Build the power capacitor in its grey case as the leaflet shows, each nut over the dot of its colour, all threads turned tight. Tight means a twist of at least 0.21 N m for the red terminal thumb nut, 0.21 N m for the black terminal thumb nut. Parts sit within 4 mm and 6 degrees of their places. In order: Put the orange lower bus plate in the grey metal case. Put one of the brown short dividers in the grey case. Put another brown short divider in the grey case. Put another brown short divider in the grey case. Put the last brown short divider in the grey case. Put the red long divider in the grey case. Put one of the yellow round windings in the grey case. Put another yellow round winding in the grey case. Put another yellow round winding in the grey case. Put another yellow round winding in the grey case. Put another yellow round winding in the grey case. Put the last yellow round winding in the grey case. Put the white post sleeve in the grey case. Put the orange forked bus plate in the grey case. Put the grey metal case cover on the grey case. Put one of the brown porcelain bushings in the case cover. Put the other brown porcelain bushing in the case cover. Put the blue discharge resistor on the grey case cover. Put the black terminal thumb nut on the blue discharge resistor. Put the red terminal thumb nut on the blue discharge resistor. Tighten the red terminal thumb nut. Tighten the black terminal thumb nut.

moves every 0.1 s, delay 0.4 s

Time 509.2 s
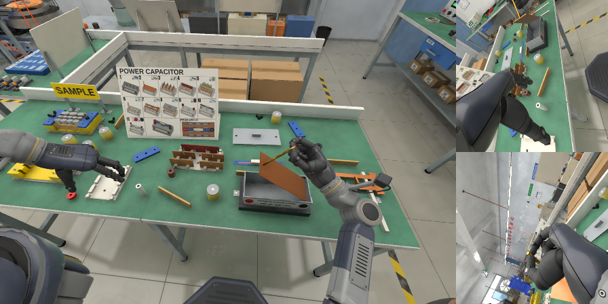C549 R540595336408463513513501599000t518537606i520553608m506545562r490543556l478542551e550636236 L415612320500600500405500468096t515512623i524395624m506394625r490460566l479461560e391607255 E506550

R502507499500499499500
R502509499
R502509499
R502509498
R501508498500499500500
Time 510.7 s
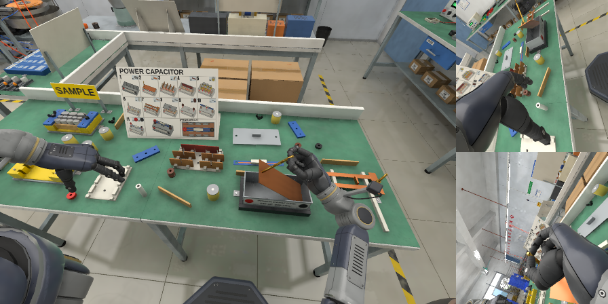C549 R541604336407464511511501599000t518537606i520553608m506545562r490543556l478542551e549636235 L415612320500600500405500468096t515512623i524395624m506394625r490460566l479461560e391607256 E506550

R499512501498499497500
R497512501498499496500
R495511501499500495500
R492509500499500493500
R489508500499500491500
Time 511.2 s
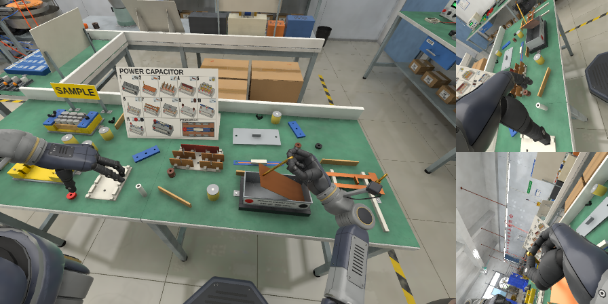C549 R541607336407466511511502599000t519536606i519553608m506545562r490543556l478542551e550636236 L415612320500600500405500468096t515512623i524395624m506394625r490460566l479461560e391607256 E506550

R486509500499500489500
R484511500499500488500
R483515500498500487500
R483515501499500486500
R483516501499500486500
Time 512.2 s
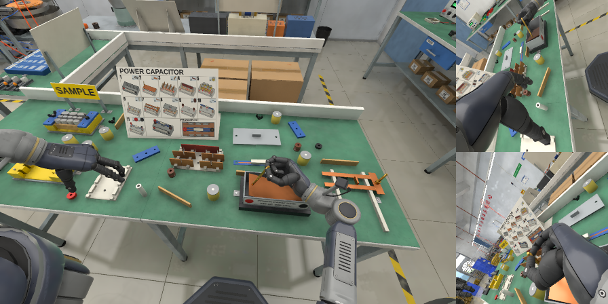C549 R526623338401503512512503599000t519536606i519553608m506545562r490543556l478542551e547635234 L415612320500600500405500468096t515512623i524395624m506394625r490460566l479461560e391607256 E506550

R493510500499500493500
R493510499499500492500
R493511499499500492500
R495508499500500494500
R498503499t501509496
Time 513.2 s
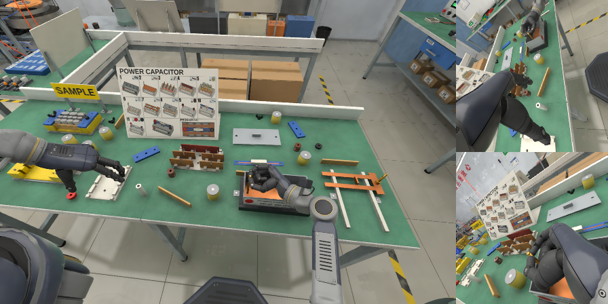C549 R517636339406531511513502599000t519536606i519553608m506545562r490543556l478542551e546635232 L415612320500600500405500468096t515512623i524395624m506394625r490460566l479461560e391607256 E506550

R501495499t501497500i500503500 L542516529500479500500t500488500i500511500m500512500e513514512
R500485499t501496501i500504500 L545517531501478500500t500487500i500512500m500512500e515515516
R502474498500499499500t500493500i499511499m500499503r500499502l500499501 L546518532501477500500t500487500i500513500m500512500e518517520
R513468494502496495500t499492500i499511499m500498507r500498504l500500503 L546518532501477499500t500488500i500512500m500512500e522518524
R526467488505492491500t499496500m500498508r500499503l500499504 L546517531501477500500t500489500i500512500m500512500
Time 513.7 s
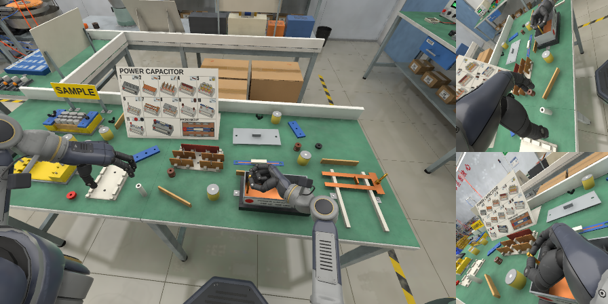C549 R518636339406531511513502599000t518535606i519554609m506545562r490543556l478542551e546635233 L424616328500600500412500453080t515501624i524409625m506405625r490460566l479461560e392608257 E506550

R540474483508487486500t499499500i499503500m500499507r500499506l501498506 L547517531501476500500t500490500i500512500m500512500
R548482479510483482500t499501500m500501505r500499505 L547517532501476500500t500491500i500505500m500512500
R551486477510482480500r500499505l500500503 L546518532501477500500t500491500i500505500m500505500
R552486476510482479500m500501502l500500502 L545518531502477500500t500497500m500505500
R551486476511482479500r500500502e551486513 L542521529502478500500t500496500
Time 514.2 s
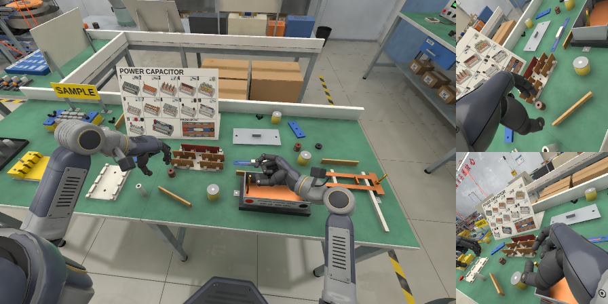C549 R525622335409541505504496600013t518526606i518566607m506543569r490541560l478541554e558636239 L451627347500600499443499418040t515482624i524429626m506425625r490460566l479461560e404617272 E506550

R550487476511482480500m500500501e550482510 L536523525501480500500t500497499i500503499m500503499l500500499
R550487475510482480500e547479507 L523523516501487500500t501489497i499505498m500506498r500499498l500500498
R550486475510482480500e550473499 L510521506t500499500i500499500m501500500r500499500l500500499
R549487475510481479500e556465487 L502513500i500498501m500499501r500500501l500500501
R549488475510482479500e556457476 L499504499m500497501l500500501
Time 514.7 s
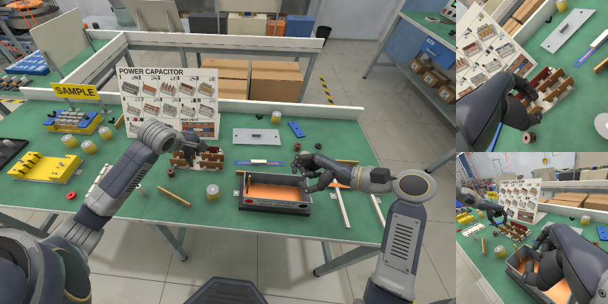C549 R553615322432573490468483593013t517527606i517566608m506544574r490540566l478540559e583630246 L474638364500600499482500402023t515473624i524435626m506435625r490460566l479461560e418618290 E506550

R549488475510482480500e549452469
R548489474510482480500e539452467
R546493476510483480500e527458469
R540498478509484482500e515470473 L499500499
R525507486506490489500e503489483
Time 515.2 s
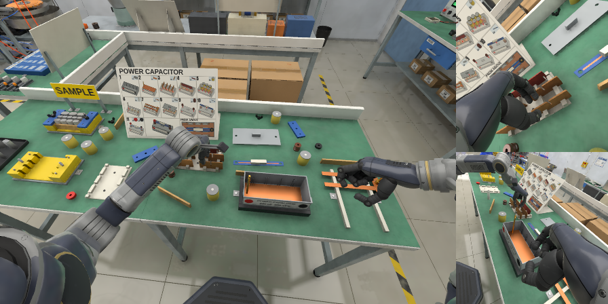C549 R582609309470595490433487573012t517527606i517566608m506544574r490540566l478540559e611610237 L479645367500600500489500401021t515471624i524435626m506435625r490460566l478461560e420619290 E506550

R511515494
R503512498500499499500
R500504499
hold
hold
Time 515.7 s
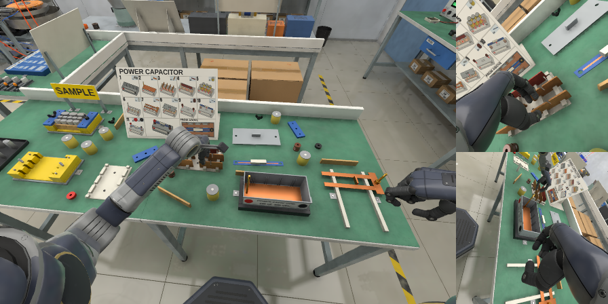C549 R603609300499600500415499552012t517527606i517566608m506544574r490540566l478540559e618598226 L479646367500600500489500401021t515471624i524435626m506435625r490460566l478461560e420620290 E506550

hold
hold
R498499500
R497499500
hold
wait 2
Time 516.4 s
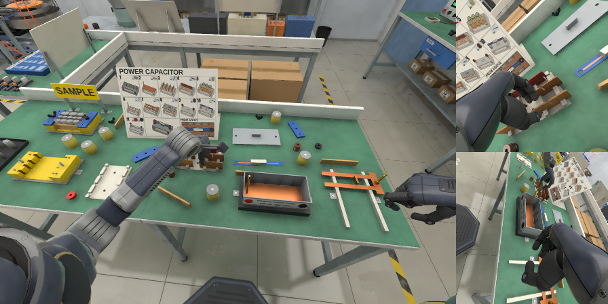C549 R604612299500600500414500552012t517527606i517566608m506544574r490540566l478540559e616600225 L479646367500600500489500401021t515471624i524435626m506435625r490460566l478461560e420619290 E506550

L499505500t500495500i500506500m500505500
L499511500
L499513500t500495500i500506500m500505500
L499511499500500500500t500496500i500506500m500505500
L499506499t500496500i500506500m500505500
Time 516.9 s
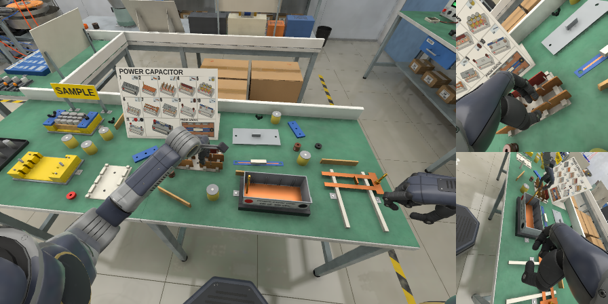C549 R603612299500600500414500552012t517527606i517566608m506544574r490540566l478540559e616600225 L479646367500600500489500401020t515471624i524436626m506436625r490460566l478461560e420620290 E506550

Lt500496500i500507500m500505500
L500500499t500496500m500505500
Lt500495500m500505500
Lt500496498i499504498m500501499r500500499
Lt501488495i498508497m500504497r500500497l501499498
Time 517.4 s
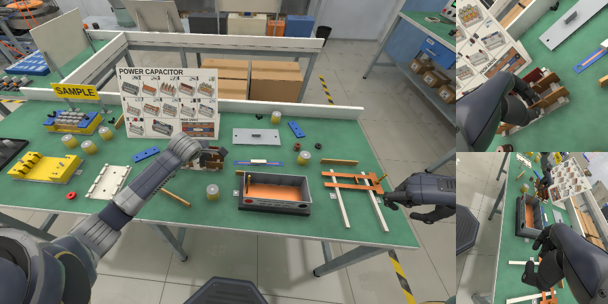C549 R603612299500600500414500552012t517527606i517566608m506544574r490540566l478540559e616600225 L478651368500600500490500401003t515463624i524446626m506444625r490460566l478461560e421621288 E506550

Lt502480491i497511495m499507495
Lt502479491i497512495m499508495r500500497l501500497
Lt502480492i496512495m499508496r500500497l500500498
Lr500500497l500500498
Lr500500497l500500498
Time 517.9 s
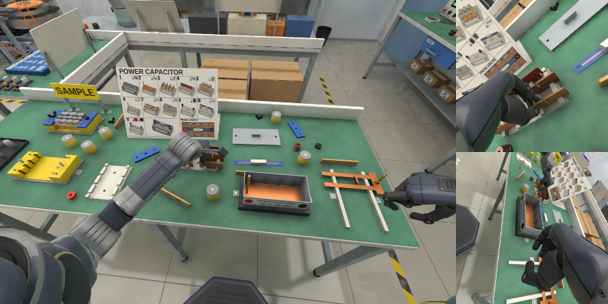C549 R603612299500600500414500552012t517527606i517566608m506544574r490540566l478540559e616600225 L479651367500600500490500401000t515461624i524448626m506447624r490460564l479460558e421621288 E506550

Lr500500497l501499498
L498499499
Lr500499497l500499498
hold
hold
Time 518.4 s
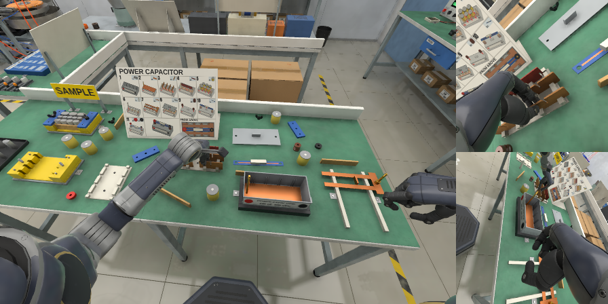C549 R603612299500600500414500552012t517527606i517566608m506544574r490540566l478540559e616600225 L479651367500600500490500401000t515461624i523448626m506448624r490460560l479460555e421621288 E506550

L499485499r499499498l500499498e496492510
L502470500500502500500
L513465503500510500500
L526467506500519499500i498513495r500498499
L538473509501526499500
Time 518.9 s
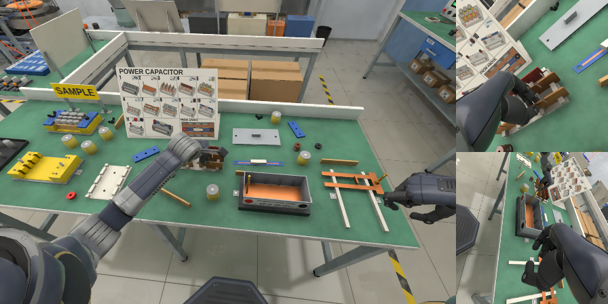C549 R603612299500600500414500552012t517527606i517566608m506544574r490540566l478540559e616600225 L478651367500600500490500401000t515460624i523448626m506448624r490459557l478459553e421621287 E506550

L546478509501531499500
L546481505501534499500
L542481499501534498500i495510495e512478524
L537481490501534497500e510481519
L532481481501534498500
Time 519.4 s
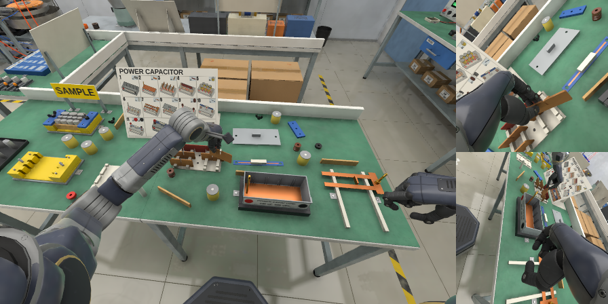C549 R603612299500600500414500552012t517527606i517566608m506544574r490540566l478540559e617600225 L495633371501600500453501412000t514461624i526450626m506447625r490457555l478458551e423609304 E506550

L526482470501533498500
L522482462501533498500
L518486459501534498500
L515492460501533498500
L511507466500525499500e506503500
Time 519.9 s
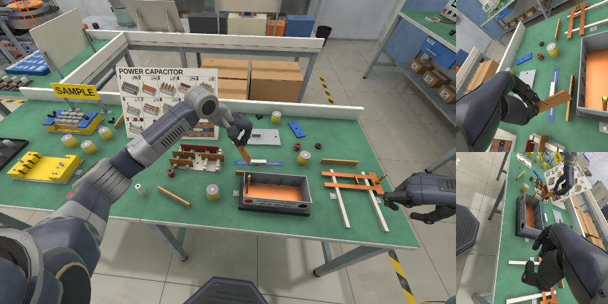C549 R603612299500600500414500552012t517527606i517566608m506544574r490540566l478540559e616600225 L514624366503600501412503453000t514461624i524449625m506447625r490457555l478458551e428601313 E506550

L508521474499516499500e503509495
L504528484499508499500t504481492
L501527493
L499516498
L498505499
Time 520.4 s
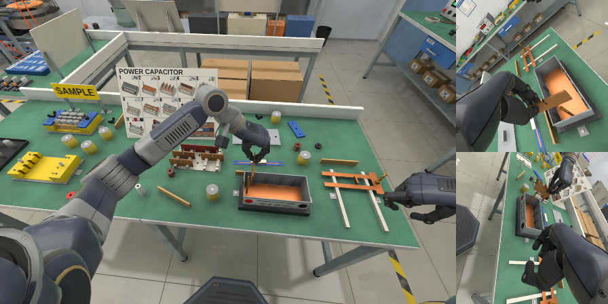C549 R603612299500600500414500552012t517527606i517566608m506544574r490540566l478540559e616600225 L523622346506600500400506506000t514461624i524449625m506447625r490457555l478458551e432600315 E506550

hold
hold
L499502499501494498500
L499504499501488496500
L499506499500491497500
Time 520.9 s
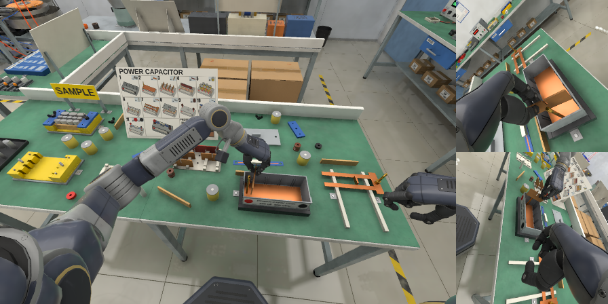C549 R603612299500600500414500552012t517527606i517566608m506544574r490540566l478540559e616600225 L524631343506600499401507510000t514460624i524449625m506447625r490457555l478458551e432605311 E506550

L499508499
L499511499
L499512500
L499512499
L499511499
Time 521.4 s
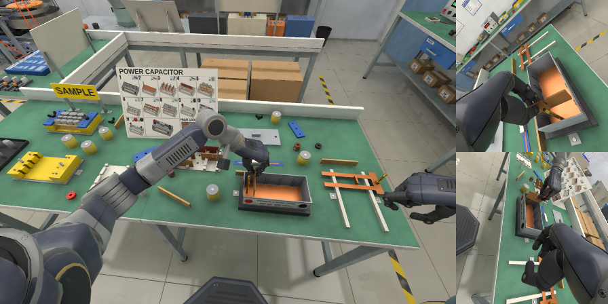C549 R603612299500600500414500552012t517527606i517566608m506544574r490540566l478540559e616600225 L524633343510599500401510499000t514460624i524449625m506447625r490457555l478458551e430609308 E506550

L499507499
hold
hold
hold
L499507499
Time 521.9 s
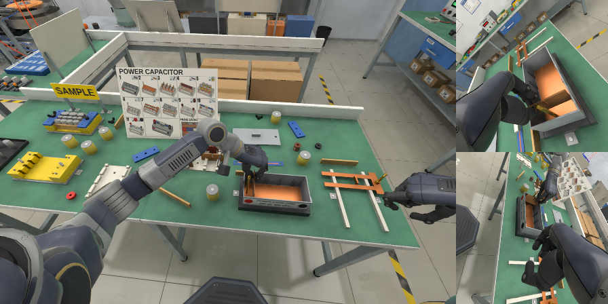C549 R603612299500600500414500552012t517527606i517566608m506544574r490540566l478540559e616600225 L524640343510600500400510499000t514460624i524449625m506447625r490457555l478458551e431612305 E506550

L499515499
L500516499501500503500e501500501
L500513499501500507500
L500512499501500509500
L500511499501500508500t505481492i497512495m500509495
L500507499501500505500
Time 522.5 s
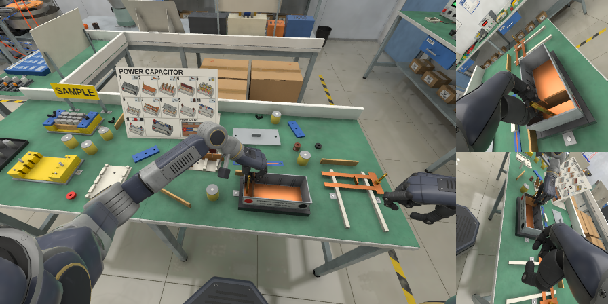C549 R603612299500600500414500552012t517527606i517566608m506544574r490540566l478540559e616600225 L524643343510599500401510499000t514460624i524449625m506447625r490457555l478458551e431613304 E506550

hold
hold
L499500498t503485495i496509497m499507497
Lt501495499i499503499m500502499
L499499498t500501500i500499500m500499500
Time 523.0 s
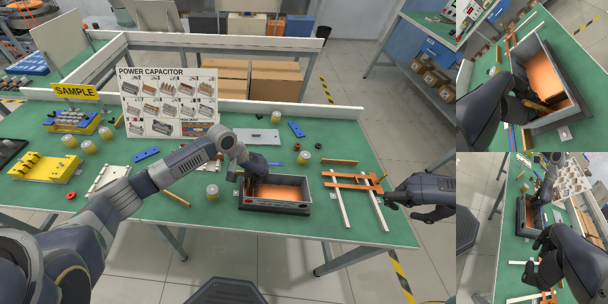C549 R603612299500600500414500552012t517527606i517566608m506544574r490540566l478540559e616600225 L524649343497600501400497499000t515461624i525449625m506447625r490457555l478458551e433610307 E506550

L499496498t500502500i501498500m500498500
L500482498t500503500i500497500m500497500
L500466499t500504500i500496500m500496500
L499451499t500509500i500488499m500491500r500502504l501502502
L496445500500499501500t500506500i499489499l501503503e499474519
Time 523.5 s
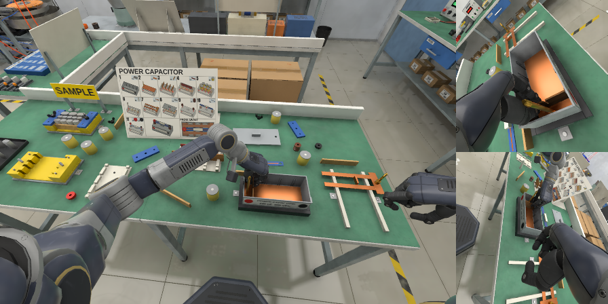C549 R603612299500600500414500552012t517527606i517566608m506544574r490540566l478540559e616600225 L524649343497600501400497500002t515463624i525447626m507445625r490457555l478458551e433610307 E506550

L486456504500492500500t500504500r500502507l501502504
L472474510500484500500t500501500i499497500r500500504l500501503
L457494515500475499500r500500503l500499504
L447508519500469499500r500500502
L443514521500466499500r500500502l500500504e469518469
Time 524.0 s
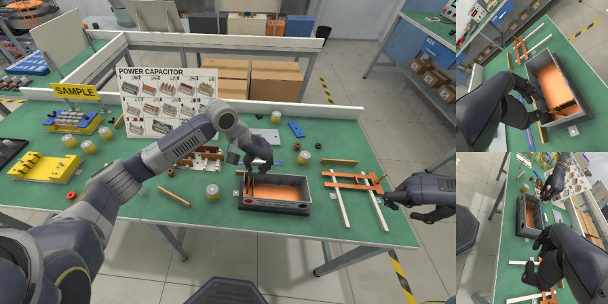C549 R603612299500600500414500552012t517527606i517566608m506544574r490540566l478540559e616600225 L522625344497600502400497494020t515470624i524436625m507436625r490459560l479461554e432601314 E506550

L443514521500466500500r500500502l500500502
L443514521500466500500r500500502
L443514521500466500500l501500500
L443515521501466500500r500501501
L443515521501467500500e494511477
